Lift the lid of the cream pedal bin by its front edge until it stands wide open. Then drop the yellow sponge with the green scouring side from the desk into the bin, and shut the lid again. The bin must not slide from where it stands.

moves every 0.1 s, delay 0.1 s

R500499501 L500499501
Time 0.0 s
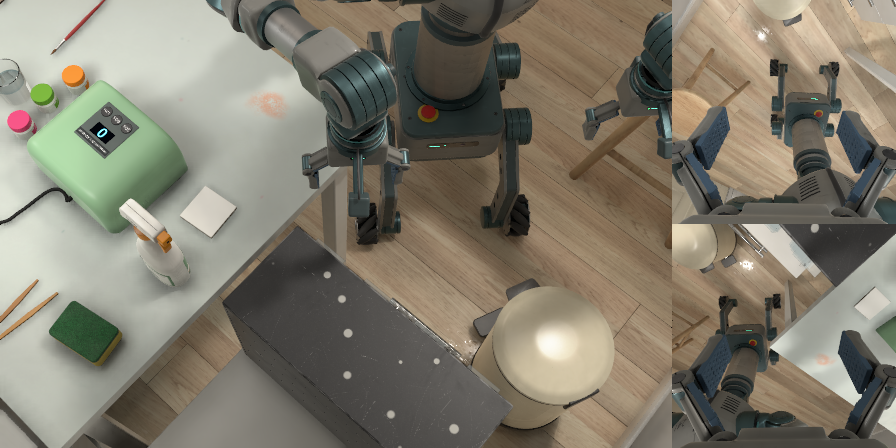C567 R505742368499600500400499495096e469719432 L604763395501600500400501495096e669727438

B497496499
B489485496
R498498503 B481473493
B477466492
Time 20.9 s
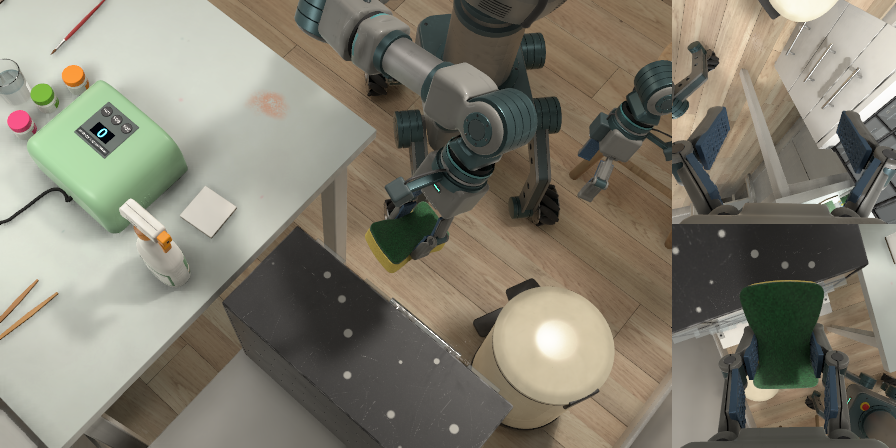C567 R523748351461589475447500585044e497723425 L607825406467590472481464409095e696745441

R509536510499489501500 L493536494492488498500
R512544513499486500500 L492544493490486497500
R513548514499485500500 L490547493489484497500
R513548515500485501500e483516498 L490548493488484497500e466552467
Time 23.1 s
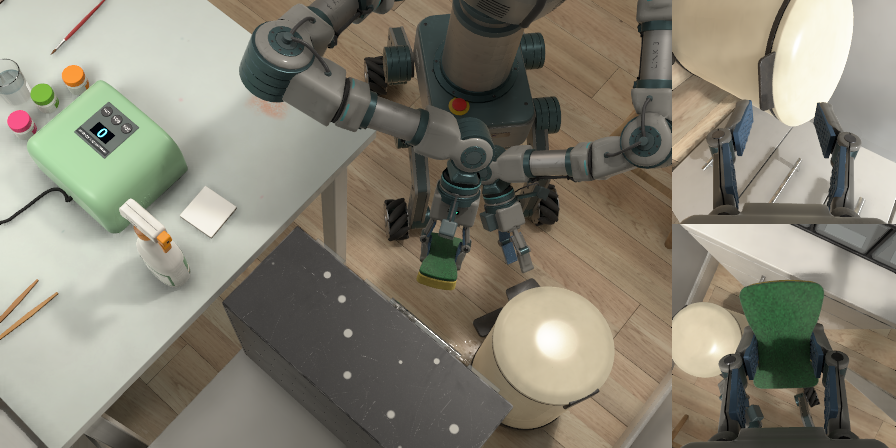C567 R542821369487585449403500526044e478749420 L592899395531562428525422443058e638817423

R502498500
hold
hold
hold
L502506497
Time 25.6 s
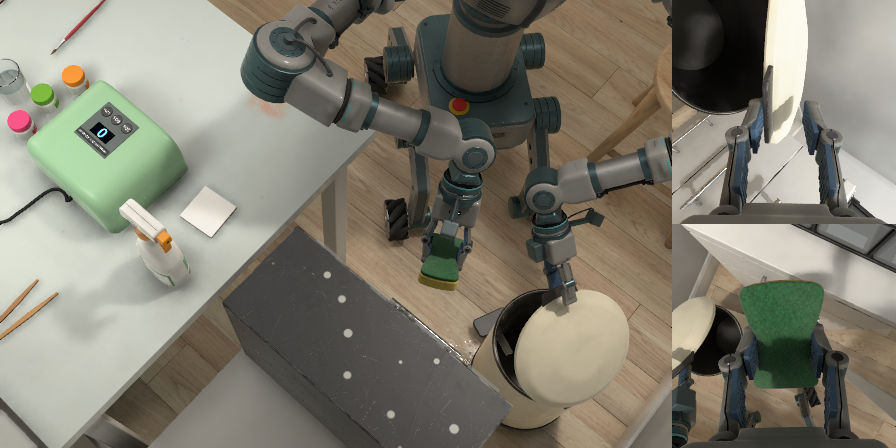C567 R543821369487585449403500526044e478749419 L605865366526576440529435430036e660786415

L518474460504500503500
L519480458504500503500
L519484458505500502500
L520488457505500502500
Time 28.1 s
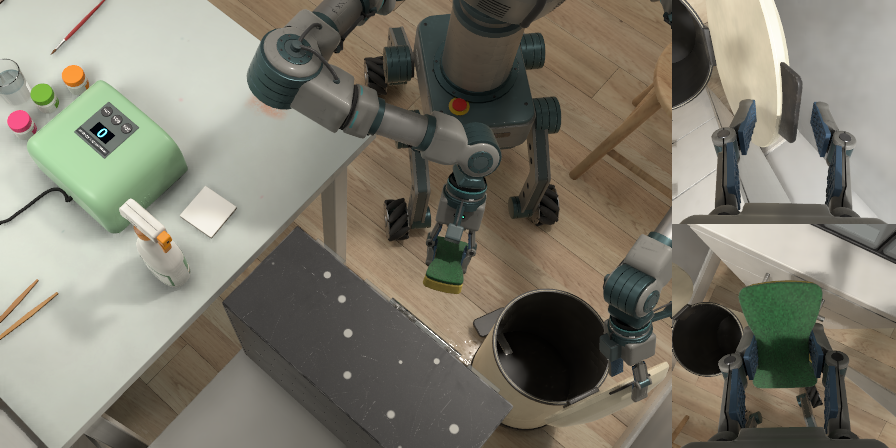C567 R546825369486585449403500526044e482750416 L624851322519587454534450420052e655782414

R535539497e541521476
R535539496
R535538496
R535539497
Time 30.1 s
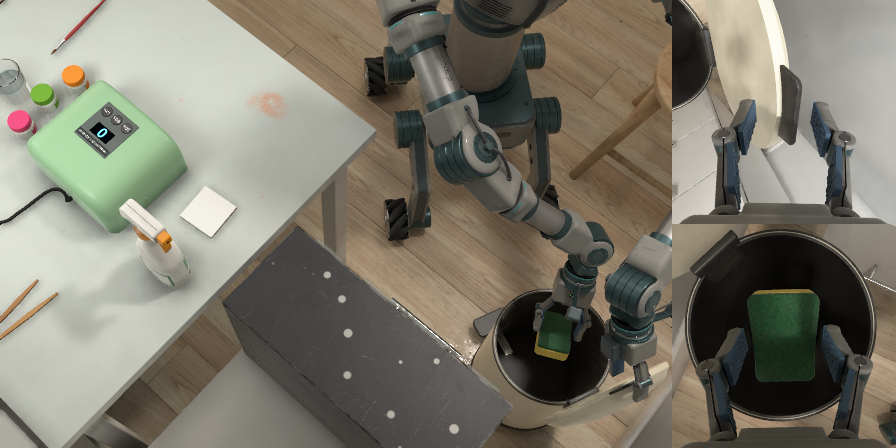C567 R609899359486585448403500525088e555809413 L624851322519587454534450420052e655782414

hold
hold
hold
hold
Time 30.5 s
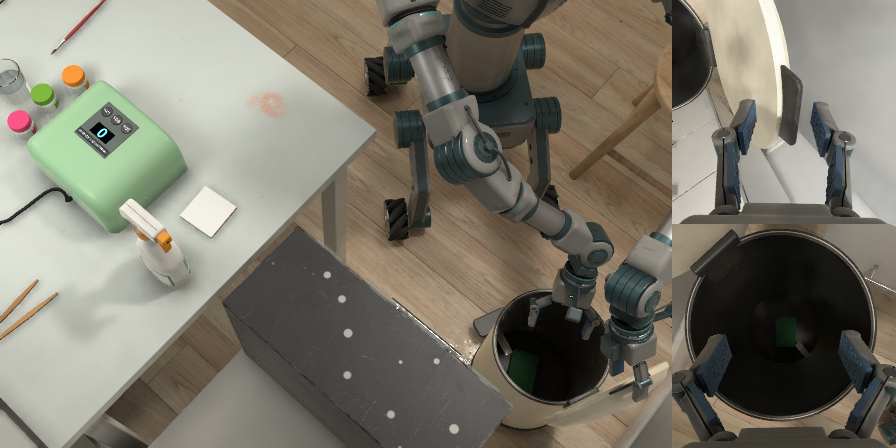C567 R609899358486585449403500525096e555809413 L624851322519587454534450420052e655782414

hold
R498498501
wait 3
R491491503
R481482506
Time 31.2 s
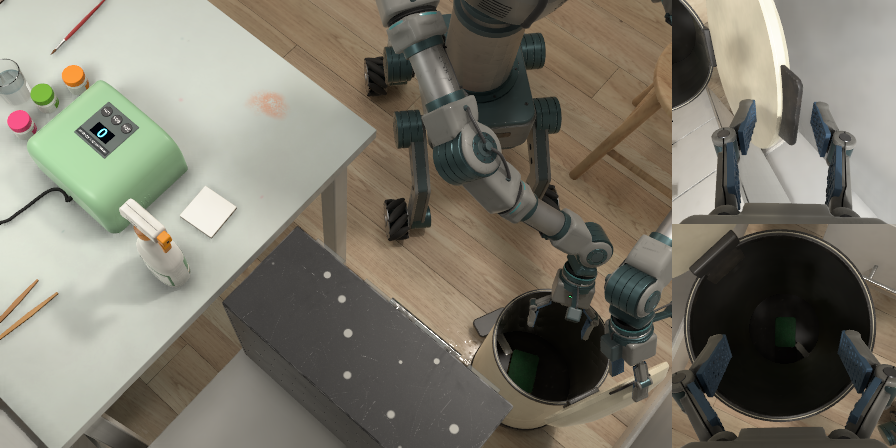C567 R609899358486585449403500525096e554809413 L624851322519587454534450420052e655782414

R470474507
R464469509
R460466510
R459465510 L499498502500500499484
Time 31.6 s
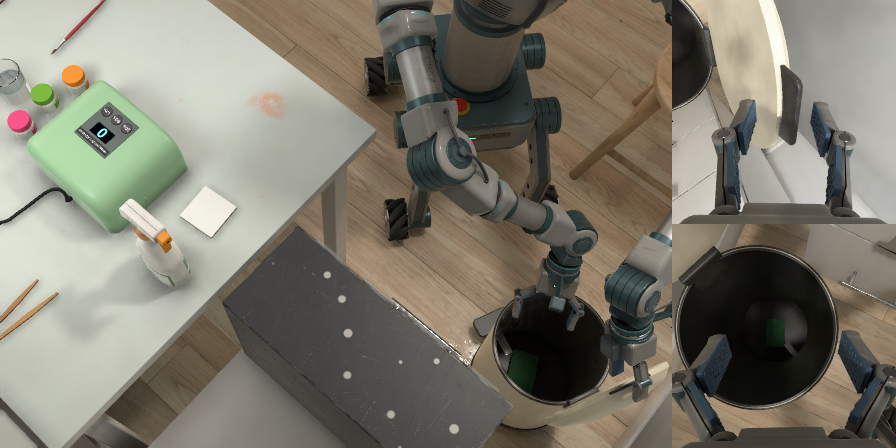C567 R596888362487584448403500525096e534796403 L624851322519587454534450420052e655782414

R460465509 L497497508
R460465510 L493496516499500499500
R459465510 L489496527497500499500
R460465510 L485498536496500498500
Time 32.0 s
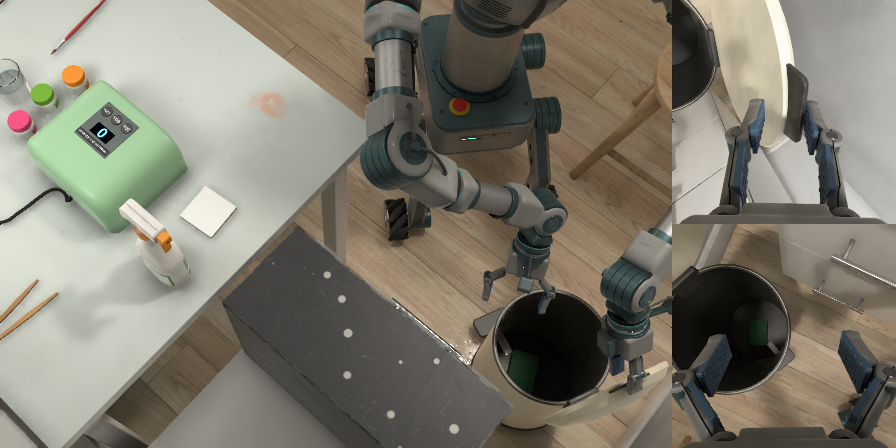C567 R581875366487585448403501525096e520786401 L623851326520586453533449421036e657781414

R460466510 L483501542496499498500e511493503
R460466510 L481505544495499498500e506496502
R459465509 L481509545495500497500e502502500
R460465509e460475515 L481514544496500497500e497507499
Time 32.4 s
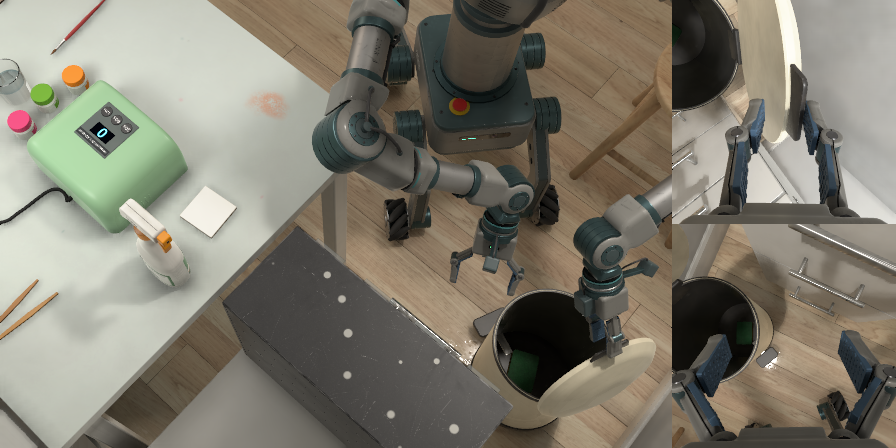C567 R564860370487585448403501525096e501775404 L615852343522582447532443425036e664777416

R460466510e461476518 L482518542496500498500
R461465510e460478522 L482521541496500498500
R462467510 L483529540496499498500
R465469509 L485534536495499497500
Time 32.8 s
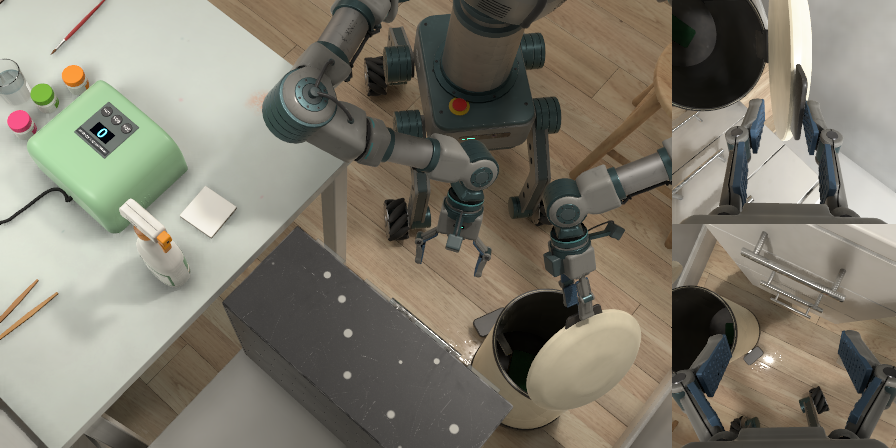C567 R544844375487585448403501525096e478762415 L606861363525577441530436430036e660783415

R474477507 L486540534495500497500
R484485504 L487542530495500498500
R493492502 L490544526495500498500
L492546523495500498500
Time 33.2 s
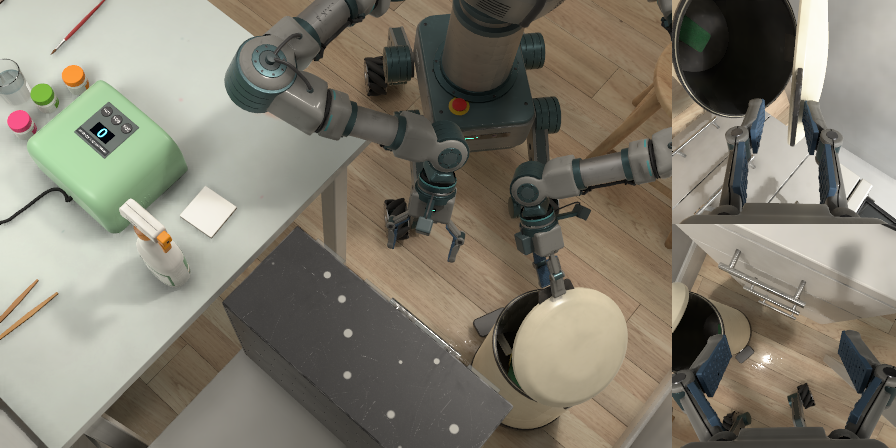C567 R535836378487585449403500525096e470760422 L601877376527572436528430434036e654794416

L493548520495500498500
L495548515495500498500
L497545510496500498500e477534513
L499539507497500498500
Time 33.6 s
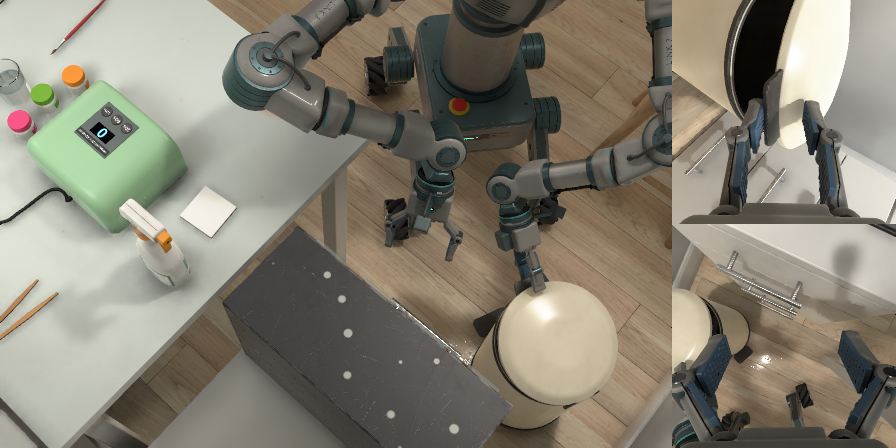C567 R534836378487585449403500525096e470760422 L597901385530565430525424440036e641815422

L500527503497500499500
L500516501
L501506501
L501500501
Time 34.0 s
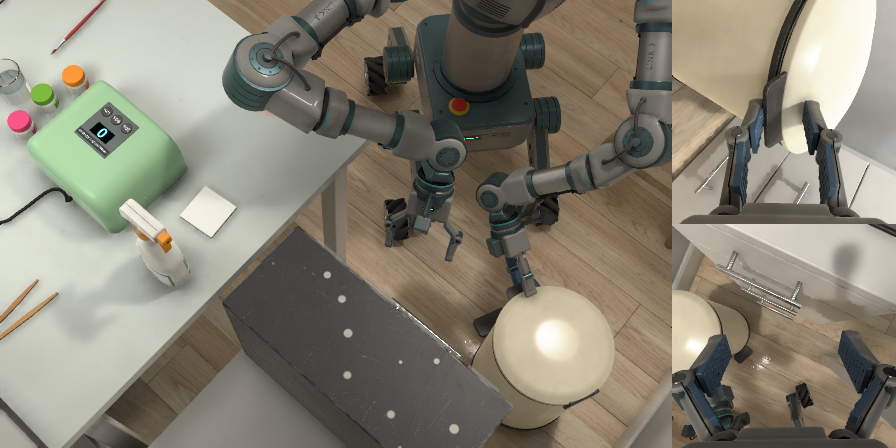C567 R534836378486585449403500525096e470760422 L597912386531562428524421443036e637822425

hold
hold
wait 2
L500499499
R502499501
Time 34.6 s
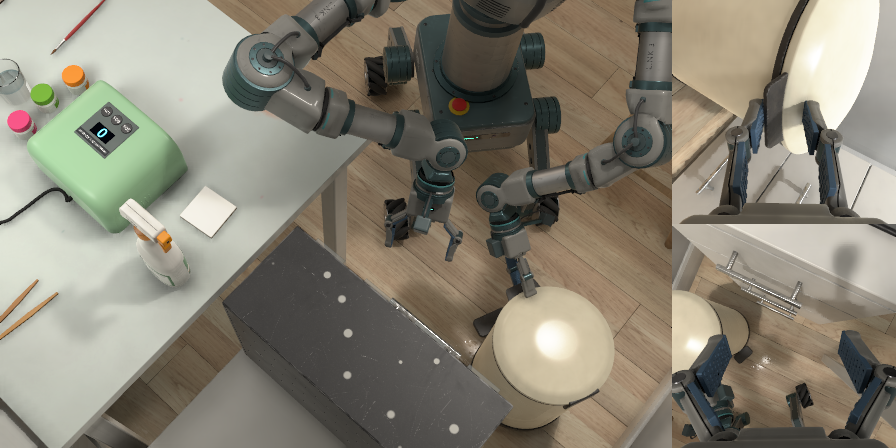C567 R534836378486585449403500525096e470760422 L597912386531562428524422443036e637821425

hold
R501498501
hold
hold
L497491508500500500540
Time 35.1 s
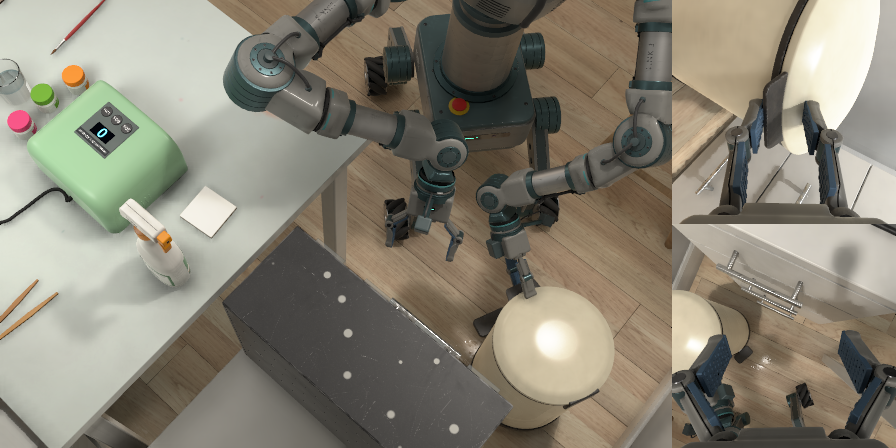C567 R535836378486585449403500525096e470760422 L597912386531562428524422443036e637822425

L493482517500500500540
L491472523500500500540
L490465526500500500540
L490462523499500500529
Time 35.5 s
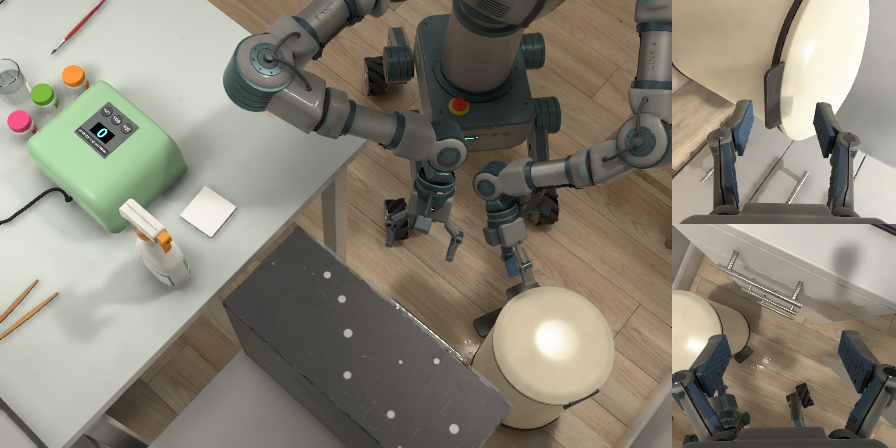C567 R535836378486585449403500525096e470760422 L594904393530563428524422442076e638817423

L492463519
L495471513
L497481507e494488495
L499490503e492490496
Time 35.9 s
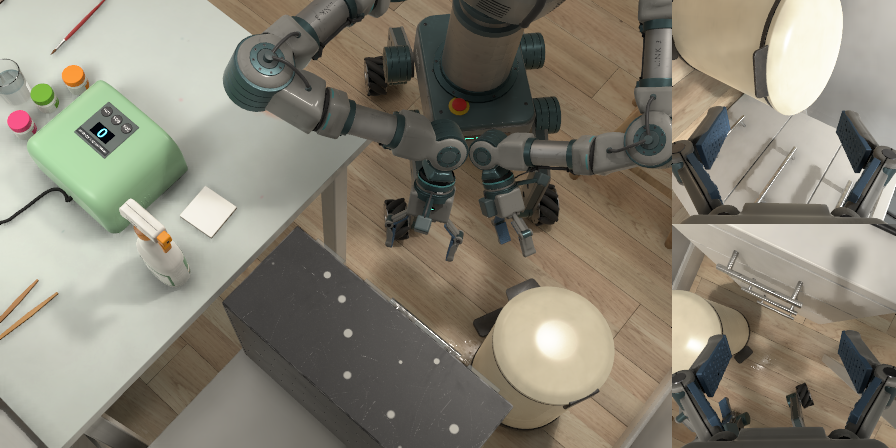C567 R535836378486585449403500525096e470760422 L590890400530562428525422443095e638811420

hold
hold
hold
hold
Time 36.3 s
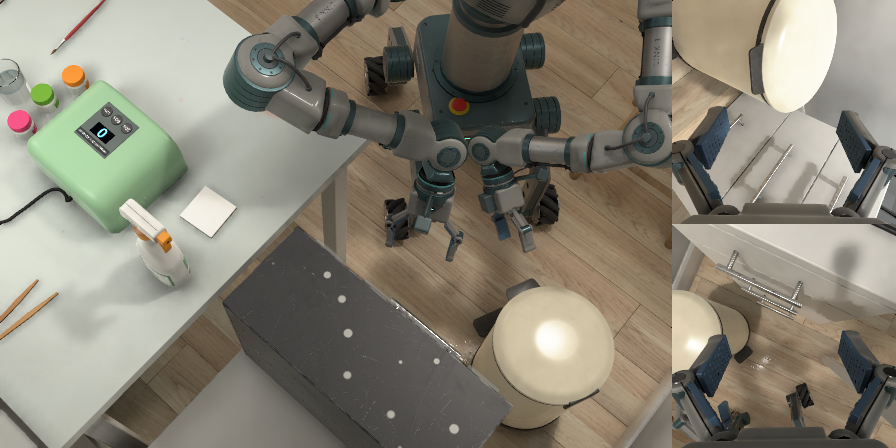C567 R535836378486585449403500525096e470760422 L590889401530562428525422443095e637810420

hold
hold
hold
hold
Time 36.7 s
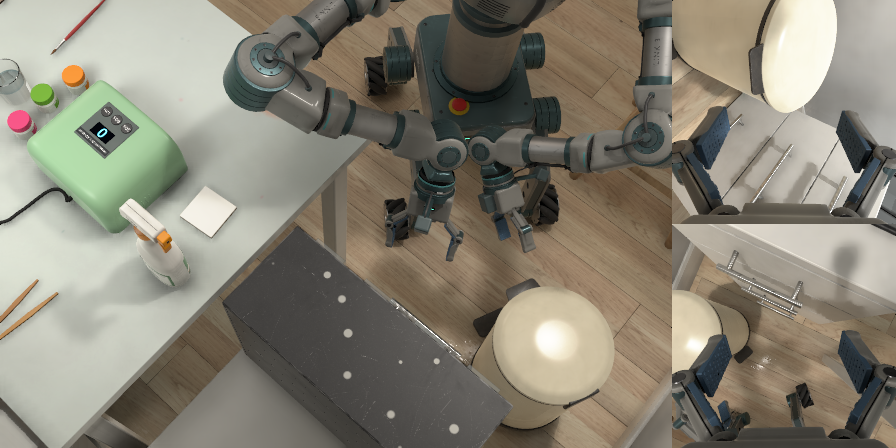C567 R535836378486585449403500525096e470760422 L590889401530562428525422443095e637810420

hold
hold
hold
hold
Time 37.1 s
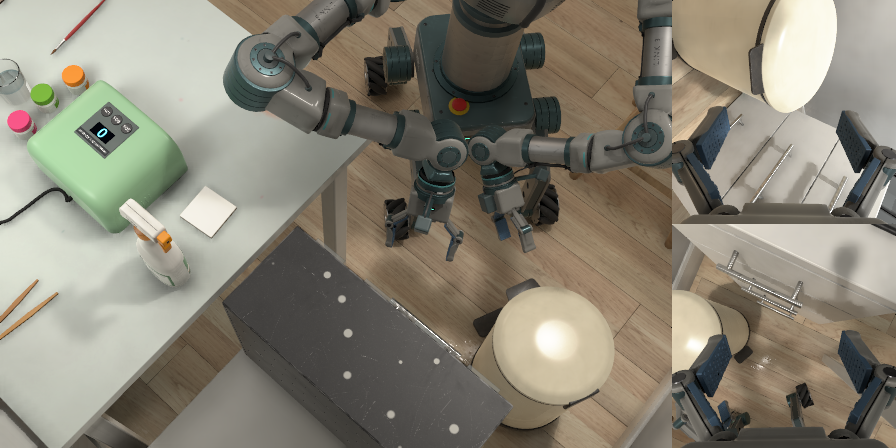C567 R535836378486585449403500525096e470760422 L590889401530562428525422443095e637810420

done
